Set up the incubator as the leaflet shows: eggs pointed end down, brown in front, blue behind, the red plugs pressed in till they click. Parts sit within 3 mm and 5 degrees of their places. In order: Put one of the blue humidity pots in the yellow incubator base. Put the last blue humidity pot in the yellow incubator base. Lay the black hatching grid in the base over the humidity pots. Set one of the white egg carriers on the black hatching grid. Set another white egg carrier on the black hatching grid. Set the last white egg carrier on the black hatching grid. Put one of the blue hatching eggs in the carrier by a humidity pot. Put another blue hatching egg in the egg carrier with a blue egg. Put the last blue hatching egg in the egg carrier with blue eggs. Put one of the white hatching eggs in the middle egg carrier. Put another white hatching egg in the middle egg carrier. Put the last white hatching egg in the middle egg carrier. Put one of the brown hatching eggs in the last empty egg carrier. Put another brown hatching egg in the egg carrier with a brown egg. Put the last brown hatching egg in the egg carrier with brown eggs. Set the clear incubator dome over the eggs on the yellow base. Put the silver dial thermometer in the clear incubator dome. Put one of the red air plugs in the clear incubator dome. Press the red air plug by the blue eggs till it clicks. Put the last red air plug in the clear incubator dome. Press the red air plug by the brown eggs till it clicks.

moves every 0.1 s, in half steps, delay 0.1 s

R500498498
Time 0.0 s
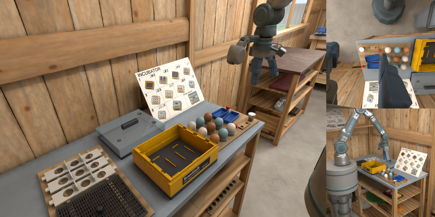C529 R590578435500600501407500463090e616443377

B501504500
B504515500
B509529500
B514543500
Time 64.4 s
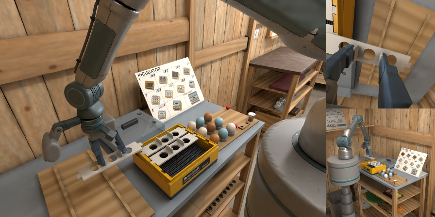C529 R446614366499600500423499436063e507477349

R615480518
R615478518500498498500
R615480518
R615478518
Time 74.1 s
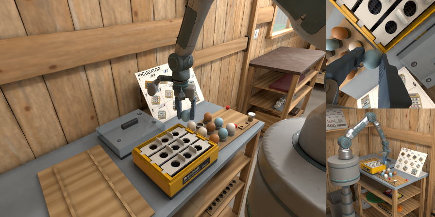C529 R512615431500600501406500534041e543470392

R424478416498520500500
R424478416500520500500
R426476417500520502500
R425478419500518502500
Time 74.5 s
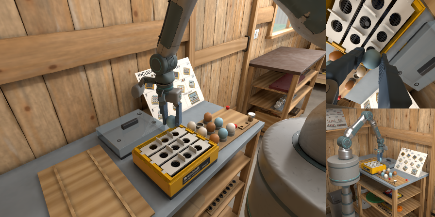C529 R495611415501600501411500546041e534466381

R429490423500516502500
R437506431498516502500
R455528449498512500500
R474544470
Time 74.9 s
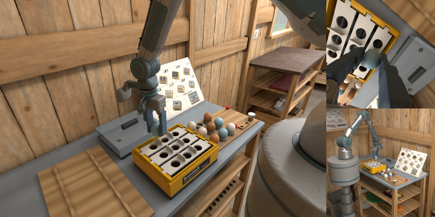C529 R481610400500600500418500557041e526466371

R491546485500502502500
R498532494
R502514498
hold
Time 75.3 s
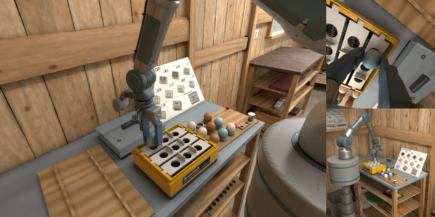C529 R478618397500600500419500558041e520472371

hold
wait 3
R504496500
hold
hold
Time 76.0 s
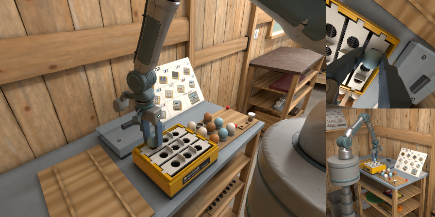C529 R479619397500600500419500558041e520472371

hold
R504504498
R504512498500502500500
R504518498
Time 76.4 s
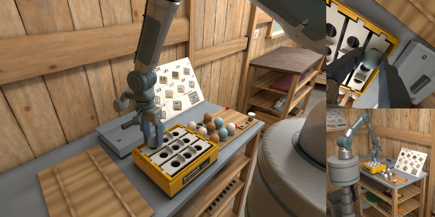C529 R479620397500600500419500558041e520473371

R502518500
R502510498
R502502498
hold
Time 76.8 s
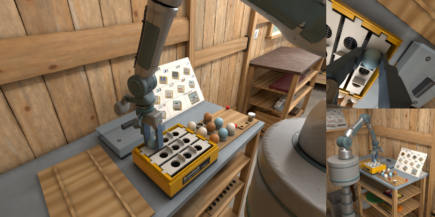C529 R479623397500600500419500559041e519475372

hold
R504500498500500500508
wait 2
R502496500
R500496500
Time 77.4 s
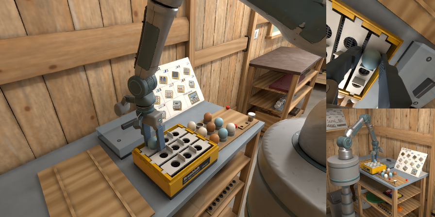C529 R479623397500600500419500559049e518476372

hold
R500498500
hold
hold
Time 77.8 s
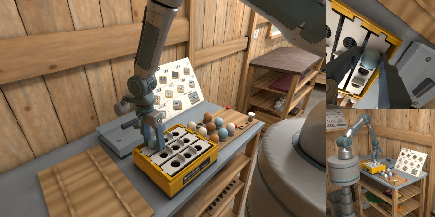C529 R479623397500600500419500559049e518476372

hold
R502480498
R504462500
R506440502
R516432505
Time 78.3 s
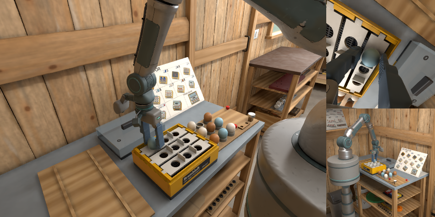C529 R478621397500600500419500559049e520473371

R535436512
R560454524
R586478534
R599498541
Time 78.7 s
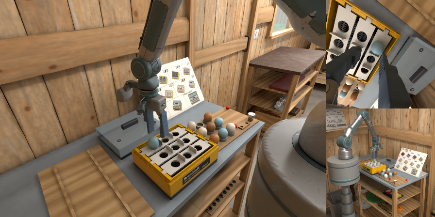C529 R485608400499600500419499559049e527464370

R605512543
R605518543
R605518543500502498500
R605518543
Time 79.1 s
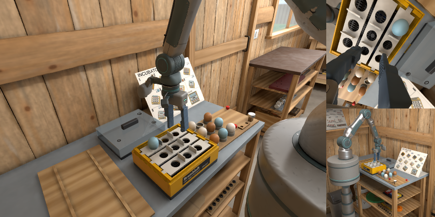C529 R505610409499600500419499559049e537461378

R605518543
R607518544
R607518544
R605518543
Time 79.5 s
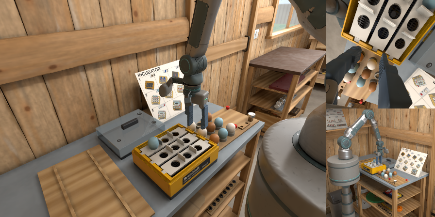C529 R526614418500600500420500559049e547462388

R603518543
R601520543
R590528536
R570536529
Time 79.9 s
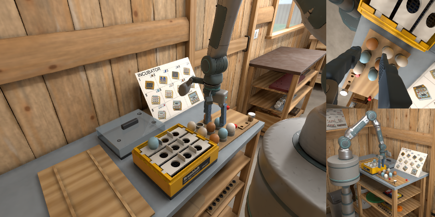C529 R546618426500600500420500559049e560465397

R543534517
R520526507
R504514500502502500500
R500504498
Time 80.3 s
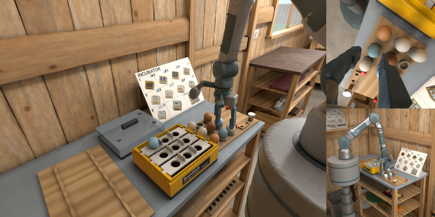C529 R557625431500600500420500559049e566470404

hold
hold
hold
hold
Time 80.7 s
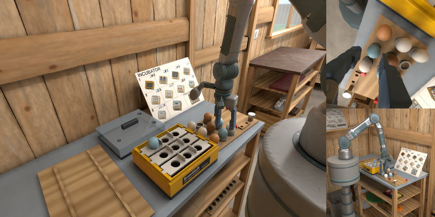C529 R557626431500600500420500560049e566471404

hold
R498498498
hold
R498498498
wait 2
R500510498
R500522498
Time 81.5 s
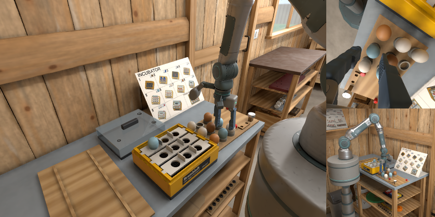C529 R556626431500600500420500560049e565471404

R500538496
R500544498
R500540496
R500530498
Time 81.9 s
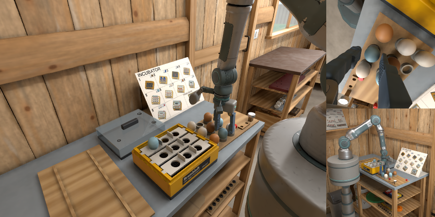C529 R556633431500600500420500560049e564477408

R502518496
R502512496
hold
hold
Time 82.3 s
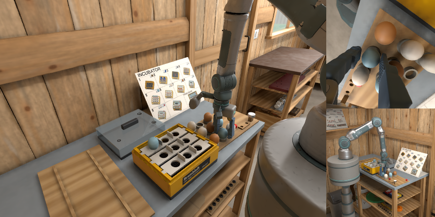C529 R557638430500600500420500560049e563481410

hold
R500498498500500500490
hold
hold
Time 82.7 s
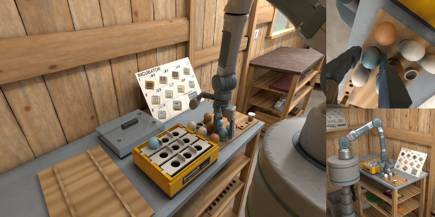C529 R557638430500600500420500560047e563481410

hold
hold
R500498500502500500497
hold
